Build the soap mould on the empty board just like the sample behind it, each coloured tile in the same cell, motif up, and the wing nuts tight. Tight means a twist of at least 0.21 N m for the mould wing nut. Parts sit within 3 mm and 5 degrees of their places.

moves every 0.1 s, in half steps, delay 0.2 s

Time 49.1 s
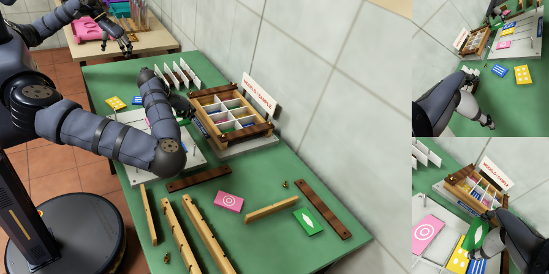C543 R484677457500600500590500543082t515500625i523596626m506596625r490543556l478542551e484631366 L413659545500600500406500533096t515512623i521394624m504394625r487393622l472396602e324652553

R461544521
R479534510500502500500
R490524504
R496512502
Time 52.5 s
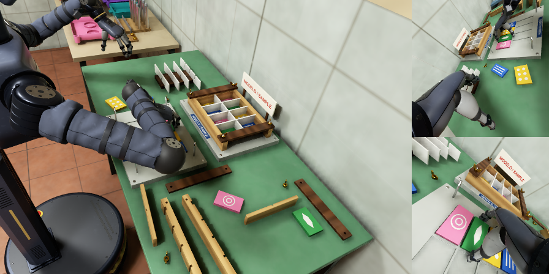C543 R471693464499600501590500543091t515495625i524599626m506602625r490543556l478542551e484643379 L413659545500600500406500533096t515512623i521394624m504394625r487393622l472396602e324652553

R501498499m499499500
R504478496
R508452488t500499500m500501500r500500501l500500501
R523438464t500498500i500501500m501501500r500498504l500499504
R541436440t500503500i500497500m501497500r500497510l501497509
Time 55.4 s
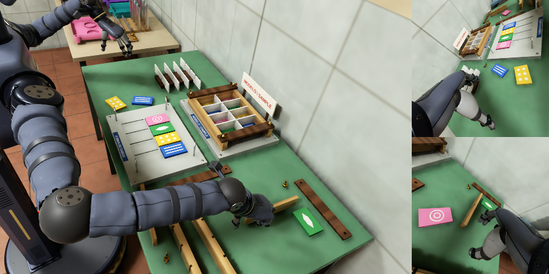C543 R543680353499600500591501541066t515506624i523587625m506588625r490540566l479539560e449615317 L413659545501600500406500533096t515512623i521394624m504394625r487393622l472396602e324652553

R525522463
R515512476
R507506487
hold
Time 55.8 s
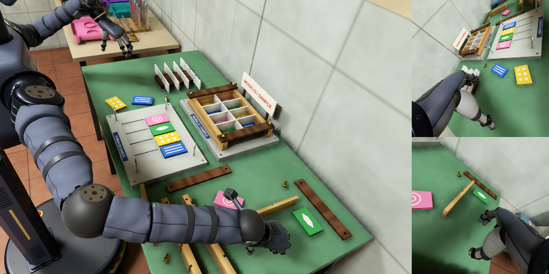C543 R552687341499600500591500542066t515506624i523587625m506588625r490540566l479539560e455618321 L413659545500600500406500533096t515512623i521394624m504394625r487393622l472396602e324652553

hold
hold
B503500500
B513500500
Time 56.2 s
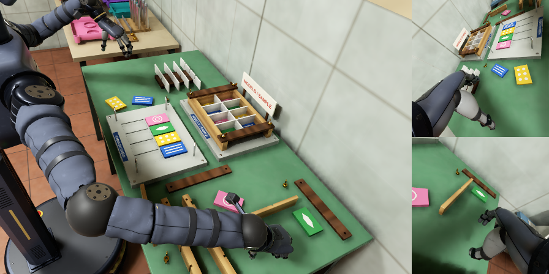C543 R553688339500600500591500541066t515506624i523587625m506588625r490540566l479539560e456619322 L413659545500600500406500533096t515512623i521394624m504394625r487393622l472396602e324652553

B527500501
B540500501
B550500500
B557500500
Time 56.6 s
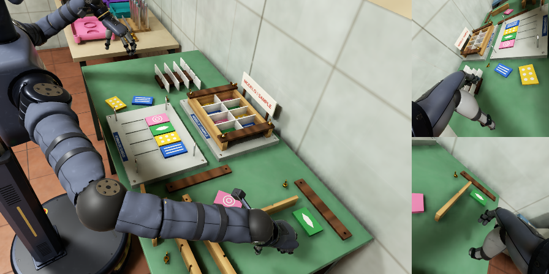C543 R559687344500600500591500542066t515506624i523587625m506588625r490540566l479539560e461619326 L419658549501600500406501533096t515512623i521394624m504394625r487393622l472396602e328652556

B559500501
B558500501
B553500500
B545500500
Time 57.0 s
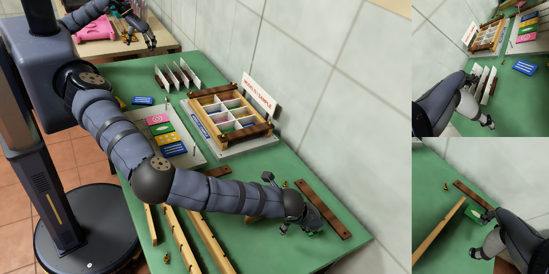C543 R580688359500600500591500542066t515506624i523587625m506588625r490540566l479539560e480619340 L440659565500600500405500533096t515512623i521394624m504394625r487393622l472396602e348652570

B534500500
B521500500
hold
hold
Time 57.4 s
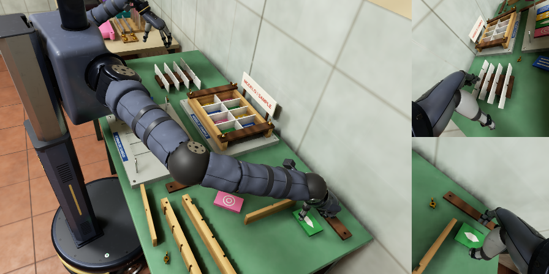C543 R594688370499600499591501542066t515506624i523587625m506588625r490540566l479539560e497619352 L454659575500600500405500533096t515512623i521394624m504394625r487393622l472396602e364652582

R494502494 B500500500
R494510494
R497514497
R496512496
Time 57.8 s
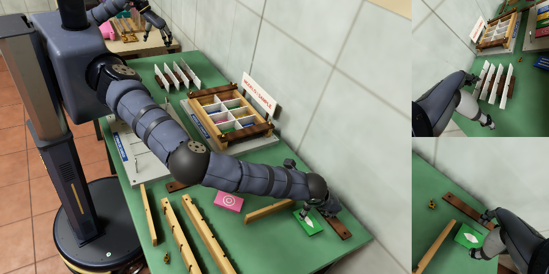C543 R595688370500600500591500542066t515506624i523587625m506588625r490540566l479539560e499619353 L454658575501600500405501533096t515512623i521394624m504394625r487393622l472396602e366652583

hold
R497500497
R500500500500502500500
hold
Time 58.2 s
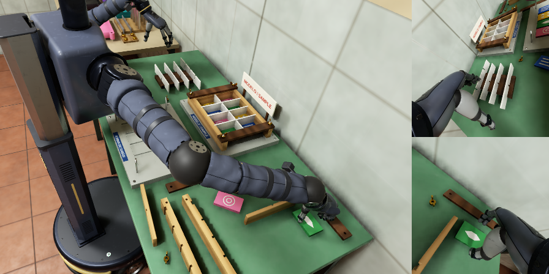C543 R594690369500600500591500542066t515506624i523587625m506588625r490540566l479539560e498619353 L455659576500600500405500533096t515512623i521394624m504394625r487393622l472396602e366652583

hold
hold
hold
hold
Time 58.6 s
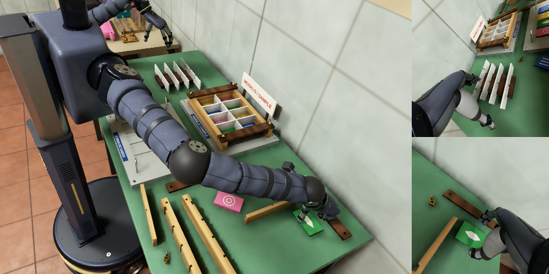C543 R594691369500600500591500541066t515506624i523587625m506588625r490540566l479539560e498619353 L455659576500600500405500533096t515512623i521394624m504394625r487393622l472396602e366652583

R501516501
R500530503501500499500
R499530501
R500524497
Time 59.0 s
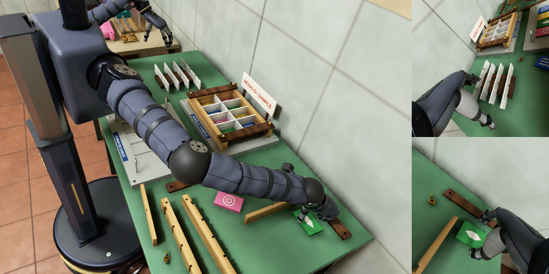C543 R594693369500600500591500541066t515506624i523587625m506588625r490540566l479539560e498619353 L455659576500600500405500533096t515512623i521394624m504394625r487393622l472396602e366652583

R499516499
R500510500
hold
R499502501
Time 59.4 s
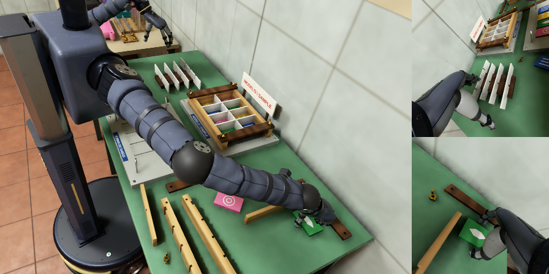C543 R594698369500600500591499541066t515506624i523587625m506588625r490540566l479539560e500620354 L455659576500600500405500533096t515512623i521394624m504394625r487393622l472396602e366652583

Rt500505500i500495500m500496500
Rt500512500i500488500m500488500
Rt500502500i500499500m500499500
Rt501511500i500495500m500496500r500500499l500500499
